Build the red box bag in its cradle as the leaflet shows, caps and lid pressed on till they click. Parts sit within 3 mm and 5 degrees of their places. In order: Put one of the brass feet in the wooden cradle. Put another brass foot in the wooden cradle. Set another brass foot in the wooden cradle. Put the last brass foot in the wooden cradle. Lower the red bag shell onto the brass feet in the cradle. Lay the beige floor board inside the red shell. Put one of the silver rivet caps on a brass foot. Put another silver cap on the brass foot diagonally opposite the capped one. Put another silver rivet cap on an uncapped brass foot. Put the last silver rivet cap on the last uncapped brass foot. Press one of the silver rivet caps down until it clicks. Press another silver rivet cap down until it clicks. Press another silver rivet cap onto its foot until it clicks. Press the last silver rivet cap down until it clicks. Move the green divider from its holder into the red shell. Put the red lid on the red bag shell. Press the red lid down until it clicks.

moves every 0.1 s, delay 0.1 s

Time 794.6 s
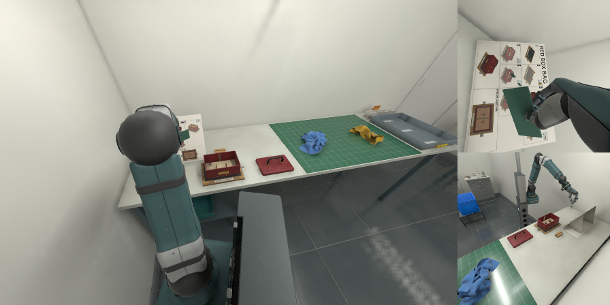C542 R430624421526583549422488561000t516540623i524553626m506551625e467545304 E417541

B434496561
B431496566
B428495568
B427495569
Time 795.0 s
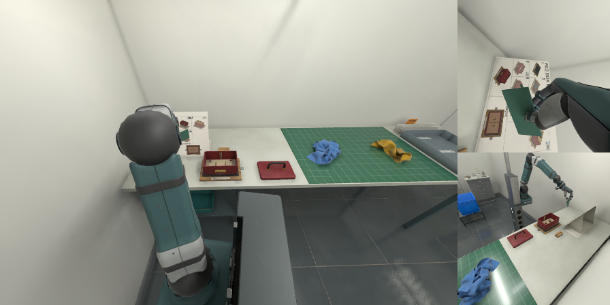C542 R430624421526583549422488561000t515540623i524552625m507551625e467545304 E417541

B425495569
R499500500 B425495569
B425495570
B426495570
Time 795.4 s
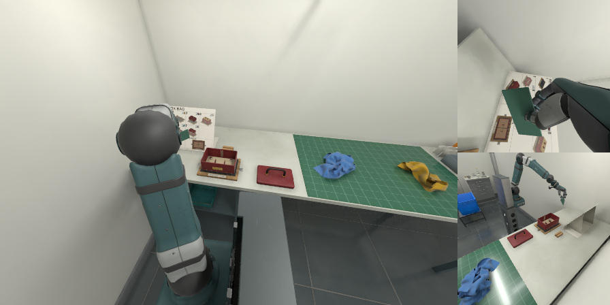C542 R430624421526583549422488561000t515540623i524552625m507551625e467545304 E417541

B427495568
R500500500 B428495567
B431495565
B434496561
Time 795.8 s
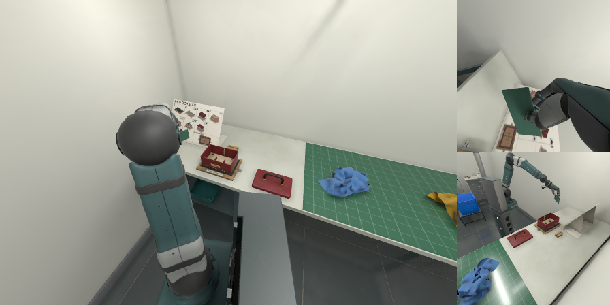C542 R430624421526583549422488561000t515540623i524552625m507551625e467545304 E417541

B438496557
B441496554
B446497551
R500500501 B451497544
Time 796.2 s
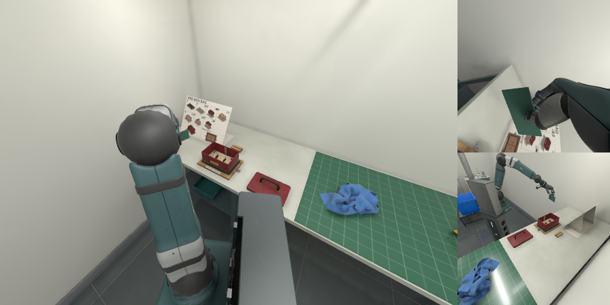C542 R430624420526583549422488561000t515540623i524552625m507551625e467545304 E417541

B457497540
B462498534
B468498526
R500500500 B475499520
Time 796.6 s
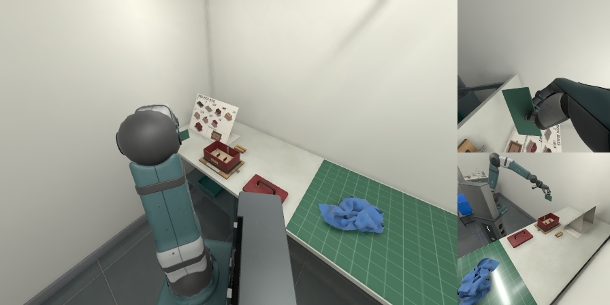C542 R430624421526583549422488561000t515540623i524552625m507551625e466545304 E417541

B481499515
R500500500 B488499509
B494499504
B495499497
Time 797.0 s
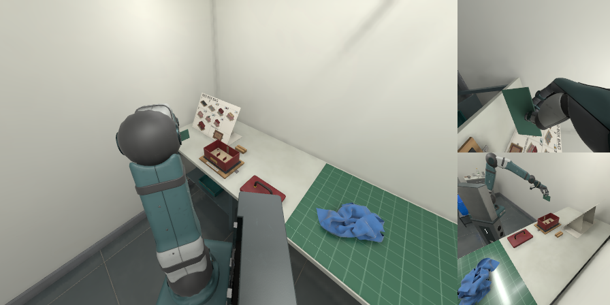C542 R430624421526583549422488561000t515540623i524552625m507551625e466545304 E417541

B489499490
R501500500 B478500480
B467500466
R502500501 B457501454
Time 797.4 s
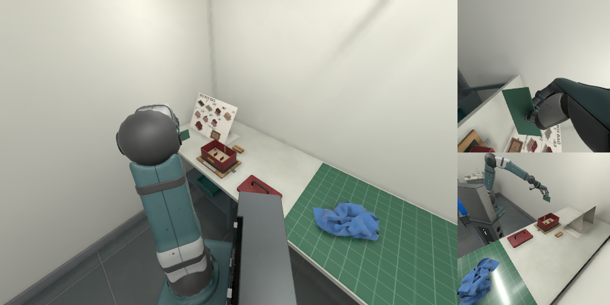C542 R431624421527583549422488562000t515540623i524552625m507551625e467545304 E417541

B449502444
R501499500 B443503437
B437504432
R501499499 B433505429
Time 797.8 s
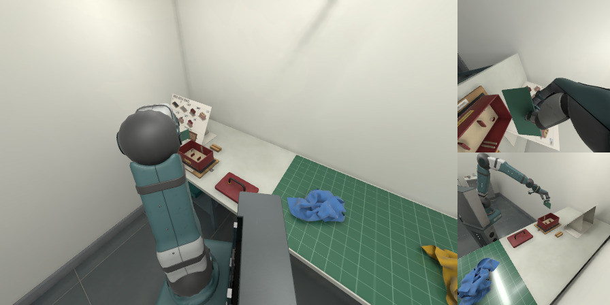C542 R431624421527583549422488562000t515540623i524552625m507551625e467545304 E417541

B430506428
B429506429
B429506431
B432506435
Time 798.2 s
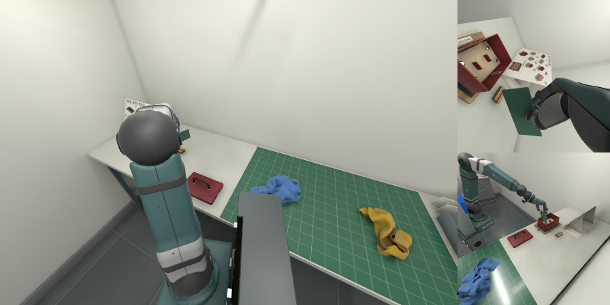C542 R431624421527583549422488562000t515540623i524552625m507551625e467545303 E417541

B436506440
B442505447
R499500500 B449504455
B457503464
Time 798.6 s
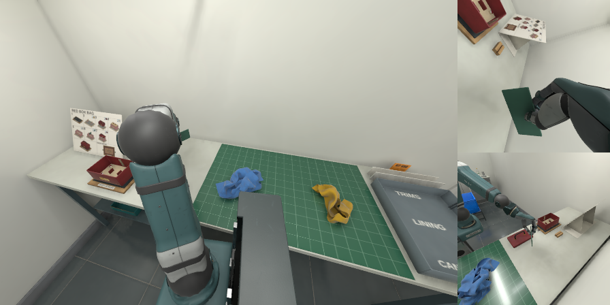C542 R430624421526583549422488562000t515540623i524552625m507551625e466545303 E417541

B466503472
R499500499 B476502481
B487502491
R498500500
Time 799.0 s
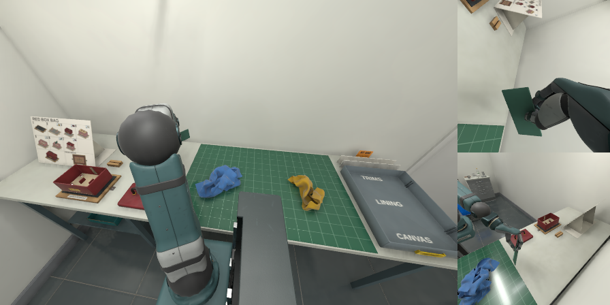C542 R430624421526583549422488562000t515540623i524552625m507551625e466545304 E417541

hold
hold
hold
hold
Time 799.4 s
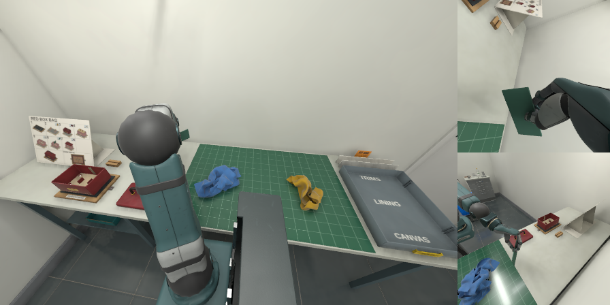C542 R430624421526583549422488562000t515540623i524552625m507551625e467545304 E417541

hold
Rt506539476i493477487
hold
hold
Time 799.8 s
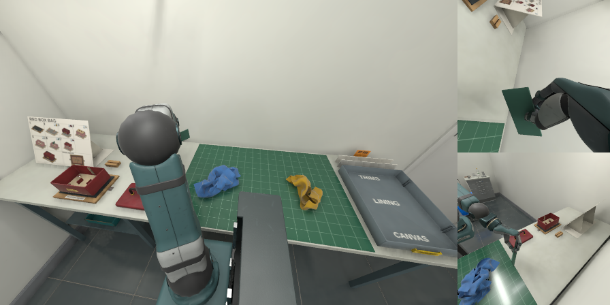C542 R430624421526583549422488562000t515540623i524552625m507551625e467545304 E417541

hold
B500500500 E507499
E528496
E560492
E594488
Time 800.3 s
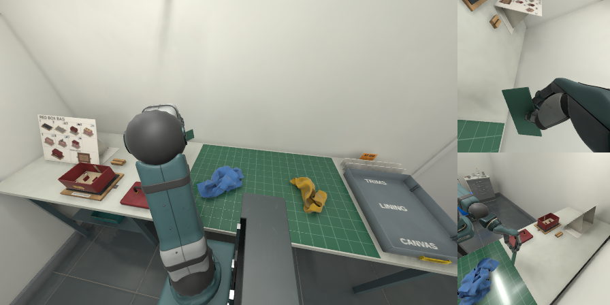C541 R441624425529583548426488566000t515540623i524552625m507551625e471545305 E420541

E621485
E633483
E629483
E608486
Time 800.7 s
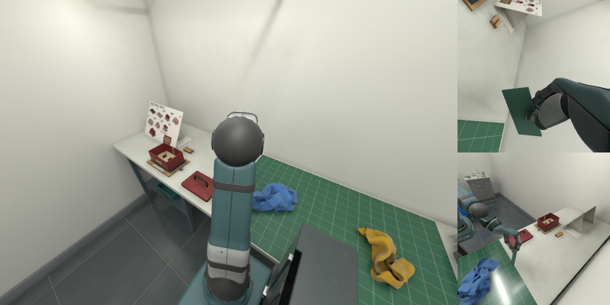C538 R541626430548583528466488593000t515540623i524552625m507551625e511547310 E448537

E574490
hold
hold
hold
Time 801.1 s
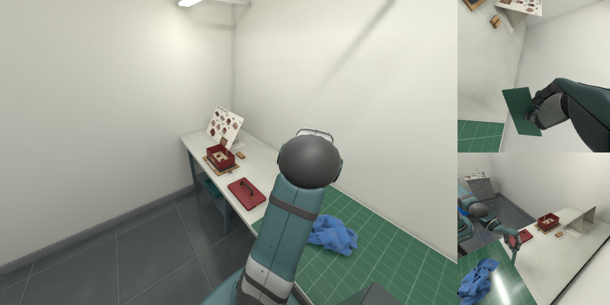C535 R602626407555583512496488599000t515540623i524552625m507551625e537547303 E466535

hold
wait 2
R497500502
R482503512500496500500
R465507522500492500500
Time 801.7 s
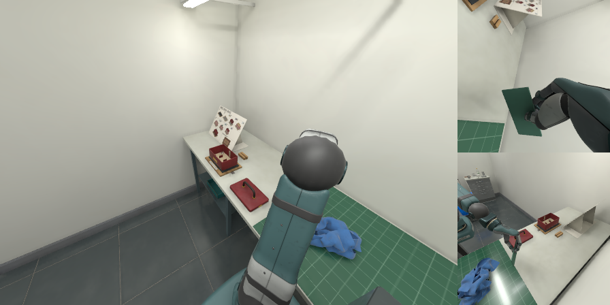C535 R604627406555583511497488599000t515540623i524552625m507551625e537548303 E467535

R456509528500491501500
R454508529500491501500
R454507529501491501500
R453508529501490501500
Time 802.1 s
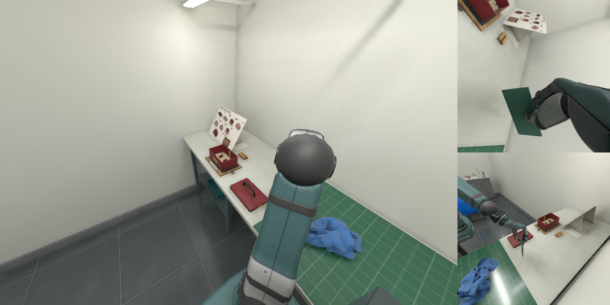C535 R587630417552583518485488598000t515540623i524552625m507551625e535549307 E467535

R453509529500490501500
R453508529500491501500
R453508530501491501500
R453508529501491501500
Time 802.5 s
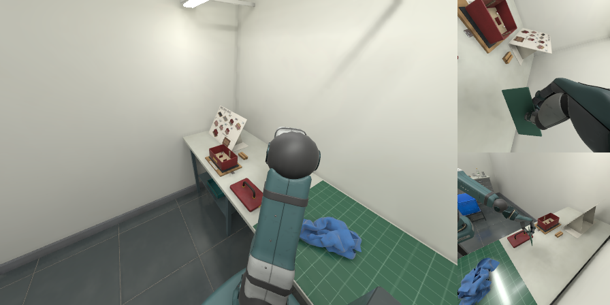C535 R568633429549584524473488595000t515540623i524552625m507551625e532551313 E467535

R453508529500491501500
R453508529500491501500
R453508529500492501500
R453508529501492501500
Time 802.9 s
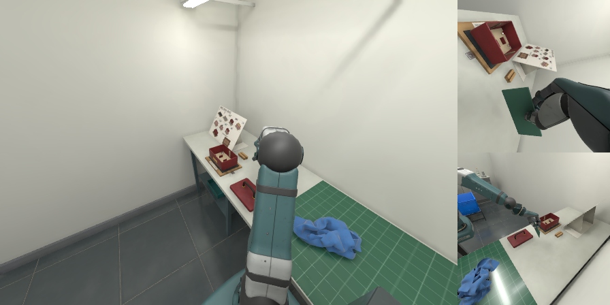C535 R549637441545584530461488591000t515540623i524552625m507551625e528555322 E467535

R453508529501492501500
R453508529500492501500
R454508529500493501500
R454508529501493501500
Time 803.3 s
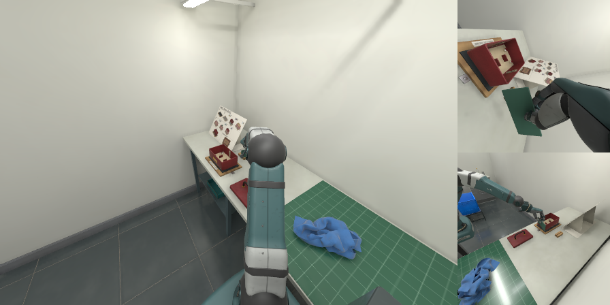C535 R530640453540585535451487586000t515540623i524552625m507551625e523561331 E467535

R453508529501493501500
R453508528500493501500
R454508528500494501500
R455508528501494501500
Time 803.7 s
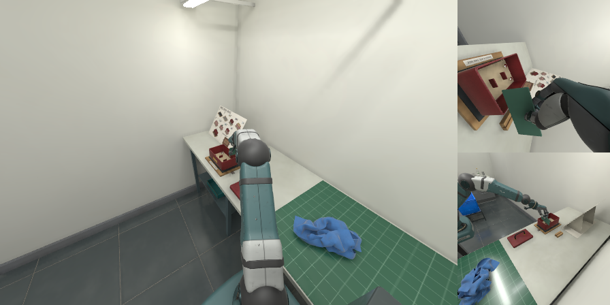C535 R511644465536585538443487581000t515540623i524552625m507551625e517571340 E467535

R462507523501495500500
R470505518500496500500
R478503513500497500500
R482503511
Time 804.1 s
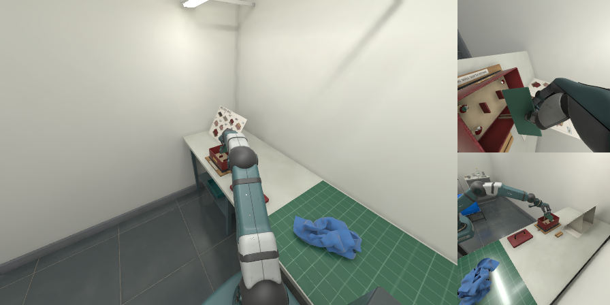C535 R495646475533585541438487577000t515540623i524552625m507551625e511583348 E467535

R486502508501499501500
R490502506501499500500
R493501504501499500500
R494501503
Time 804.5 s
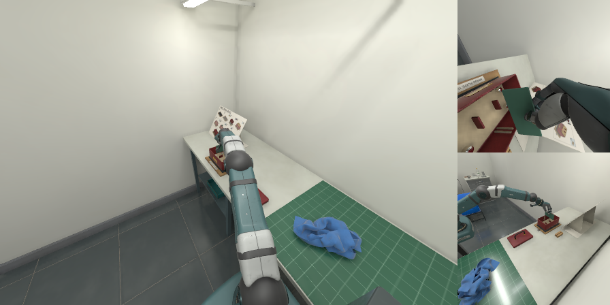C535 R489648479531585542436486576000t515540623i524552625m507551625e508589351 E467535

hold
hold
R499500500500500500500
hold
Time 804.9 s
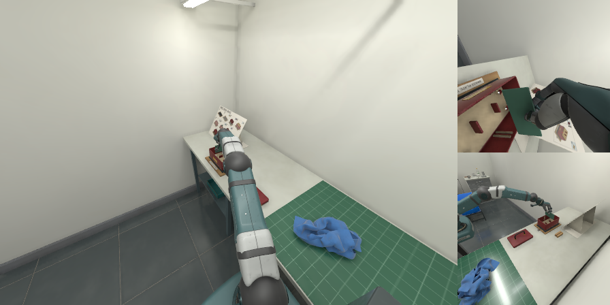C535 R488648480531585542436486575000t515540623i524552625m507551625e508590352 E467535

hold
hold
R501501499
R501504498
R502505497501500500500
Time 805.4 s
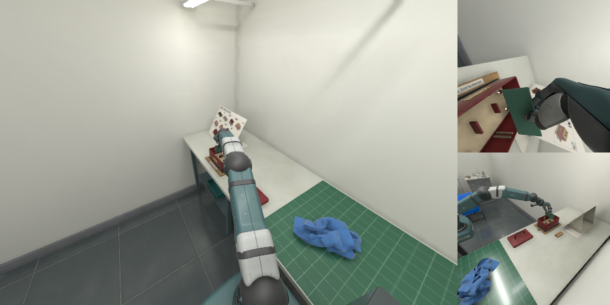C535 R487648480531585542436486575000t515540623i524552625m507551625e508590352 E467535

R502505497
R501503499
R500504500
R500504500
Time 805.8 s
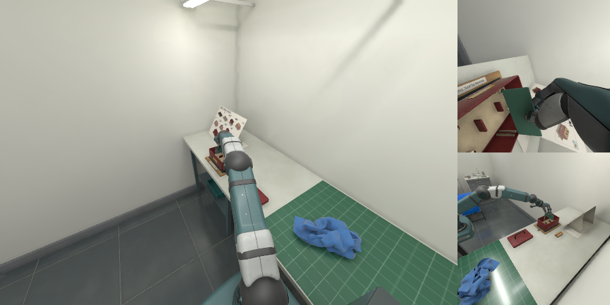C535 R488650479531585543436485575000t515540623i524552625m507551625e508589352 E467535

R500503499
R500502500
hold
hold
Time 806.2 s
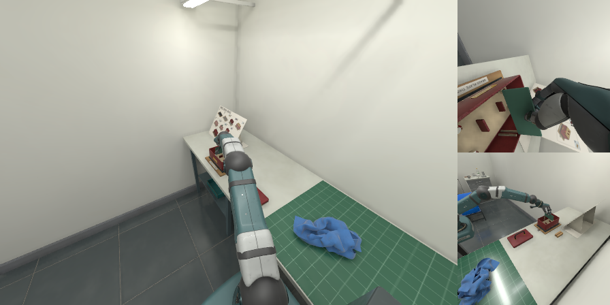C535 R488651479531585543436485575000t515540623i524552625m507551625e508589352 E467535

hold
R500501499
R500502500
R500503500
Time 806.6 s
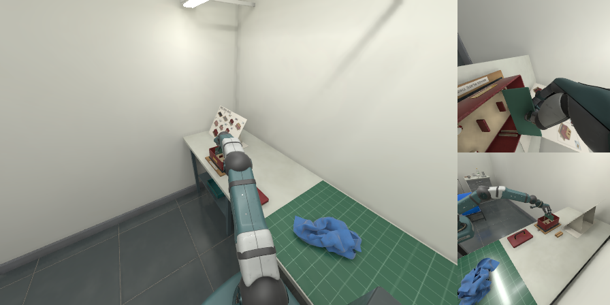C535 R488652479531585543436485575000t515540623i524552625m507551625e508589352 E467535

R500504500
R500504500
R500504500
R500504500
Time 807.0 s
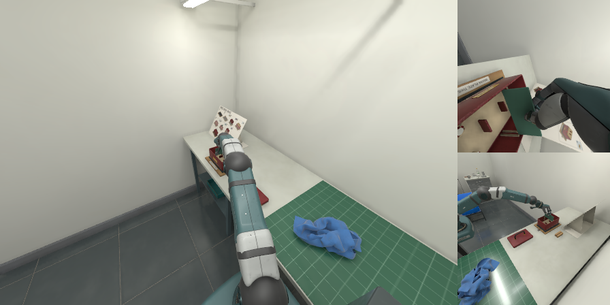C535 R488653479531585543436485575000t515540623i524552625m507551625e508590352 E467535

R500504499
R500503499
R500503500
hold
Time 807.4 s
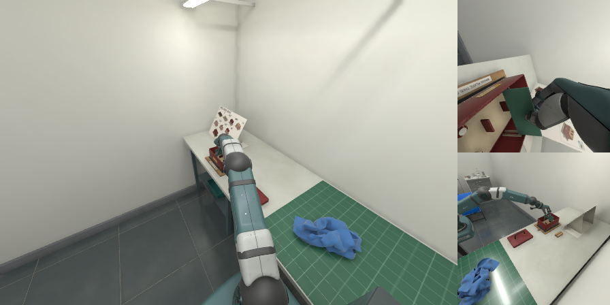C535 R488655479531585543436485575000t515540623i524552625m507551625e508590352 E467535

hold
hold
R500504500
R499508500500499499500
R499511500500498498500
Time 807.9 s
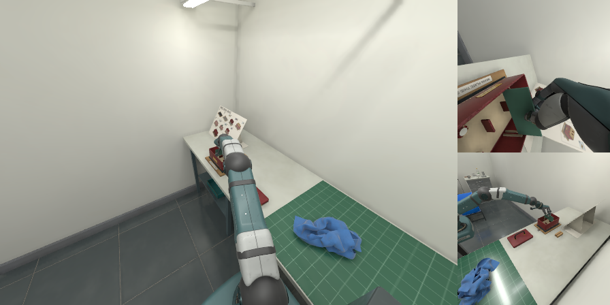C535 R488656479531585543436485575000t515540623i524552625m507551625e508591353 E467535

R499510499500498497500
R500510499500498498500
R500510500500499498500
R499511500500499499500
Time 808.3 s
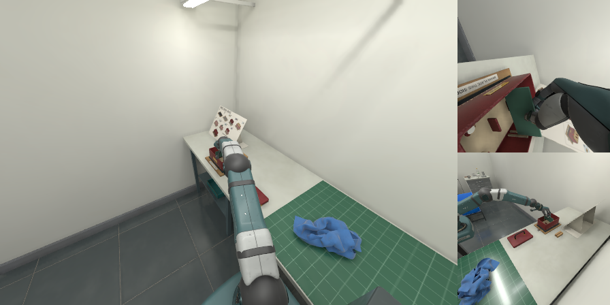C535 R488660479533584544433487573000t516540623i524552625m507551625e507593353 E467535

R499511500
R499512500
R499511500
R499508500
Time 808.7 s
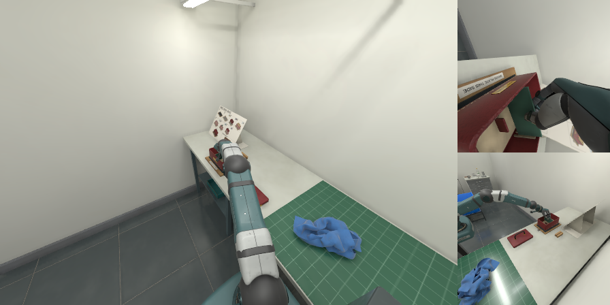C535 R488665479533583544433488573000t516540623i524552625m507551625e507595354 E467535

R499505500
R499503500
R499503500
hold
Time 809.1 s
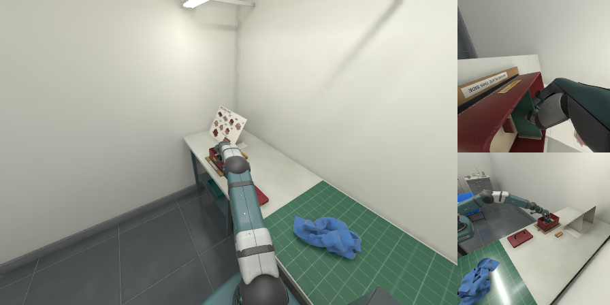C535 R488668479533583544433488573000t516540623i524552625m507551625e507596355 E467535

Rt505530485i495482491m498484491
R499502500t501511496i498494497m499494497
Rt500499500i501501500m500501500
Rt500497500i501503500m500503500
R500502500t500496500i500505500m500505500
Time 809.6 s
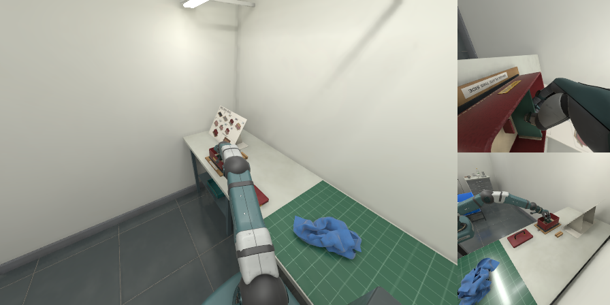C535 R487668479533583544433488573001t515537624i524554625m506553625e507596355 E467535

Rt500489500i501513500m500514500
Ri500511500m500511500
Rt500495500i500506500
Ri499501500
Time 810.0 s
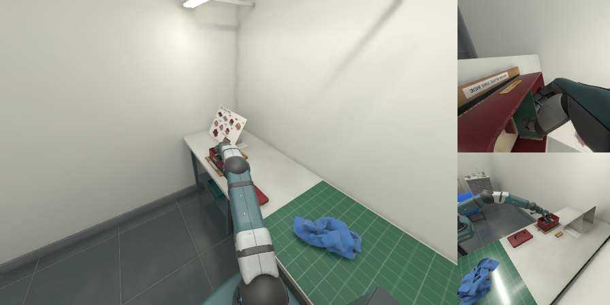C535 R488668479533583544433488573022t515528624i525565625m506565625e507596355 E467535

hold
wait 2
R500489500
R500476499t500493500i500507500m500507500
R502465496498502502500i500508500m500508500
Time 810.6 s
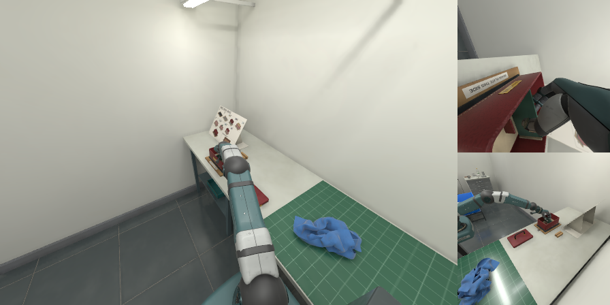C535 R488667479533583544433488573023t515528624i524565625m506565625e507596354 E467535

R505462492496504504500
R509473486494507506500
R513489480491510509500
R514498478489512510500
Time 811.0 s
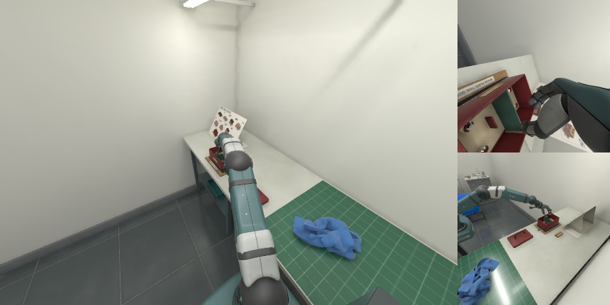C535 R489653475531587538437488577037t515521624i524573625m506573625e508587351 E467535

R515499478490512510500
R515499478490513509500
R515500478490513509500
R514500479490513509500
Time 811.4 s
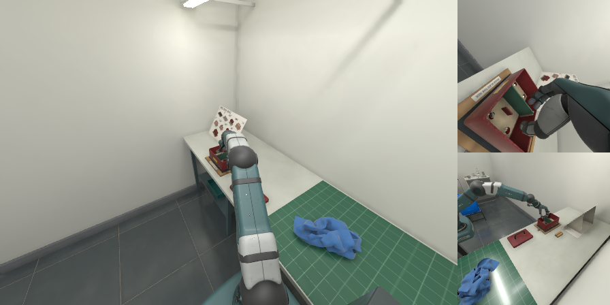C535 R495653465523595520454493588037t515521624i524573625m506573625e511580347 E467535

R514500479490514509500
R515499478491514508500
R515500478491514508500
R514500478491514508500
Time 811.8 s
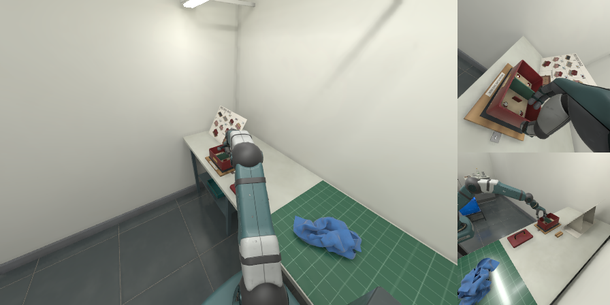C535 R501653456513599503473501596037t515521624i524573625m506573625e514574343 E467535

R514499479491515507500
R515500479491515507500
R515500479491515506500
R515500478491515506500
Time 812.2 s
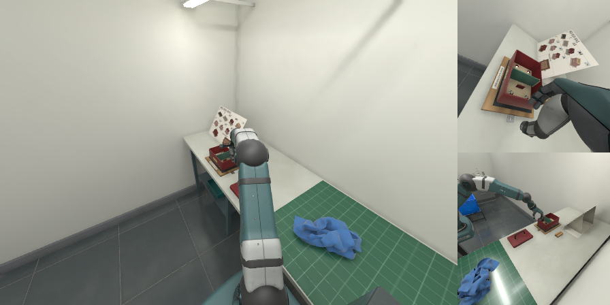C535 R506653446501599489493511599037t515521624i524573625m506573625e517570340 E467535

R514500478491515506500
R514500479491515506500
R514500479492516505500
R515500479492516505500
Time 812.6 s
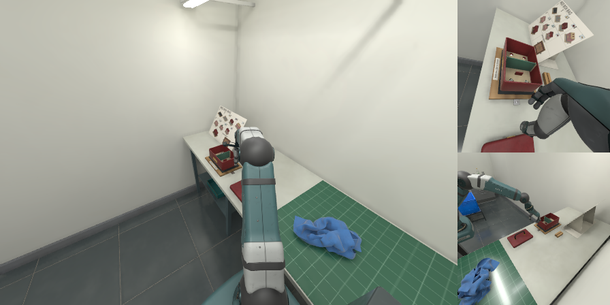C535 R512653436488597478514524596037t515521624i524573625m506573625e520566336 E467535

R514500478492516505500
R514501478492516504500
R514500478492516504500
R514500478492516504500
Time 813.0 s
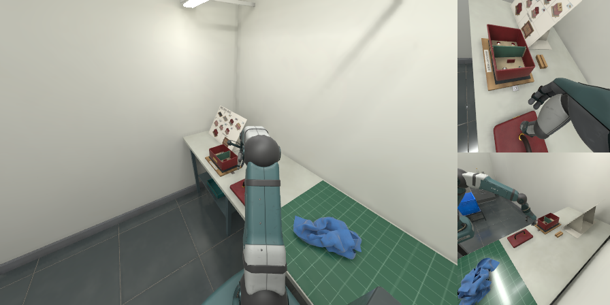C535 R517653427475593471534536587037t515521624i524573625m506573625e522563333 E467535

R514501478492516504500
R514501479492516503500
R514500479492517503500
R514500478492517503500
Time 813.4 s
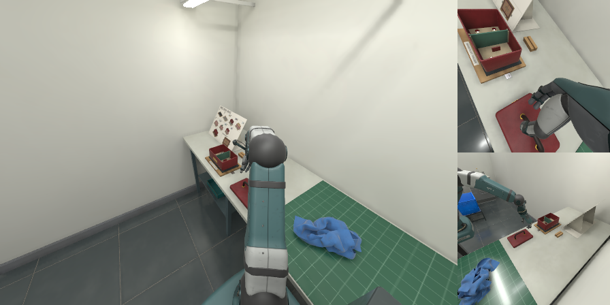C535 R522653418463588469551547572037t515521624i524573625m506573625e524560329 E467535

R513501478492517502500
R513503478492516502500
R513504479493516502500
R510507483494513501500
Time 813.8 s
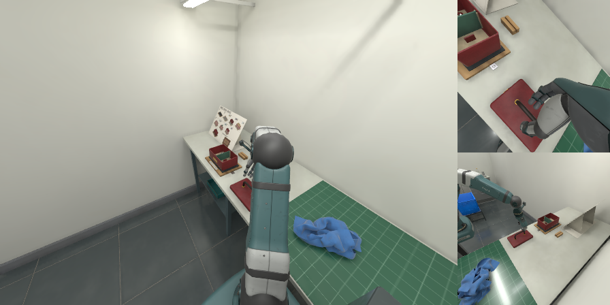C535 R527654409452583470564556552037t515521624i524573625m506573625e527558326 E467535

R507509488495509501500
R504511494497505500500
R501511497
R500509499500500500500
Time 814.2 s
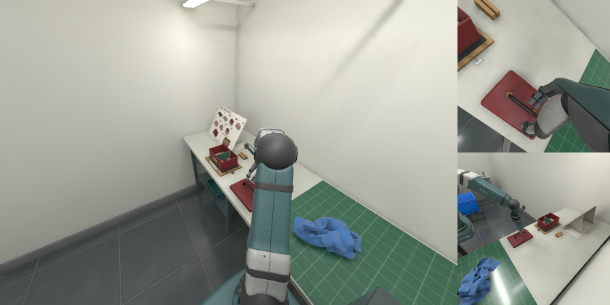C535 R531657403447580471570560538037t515521624i524573625m506573625e528558326 E467535

R500506500
hold
hold
hold
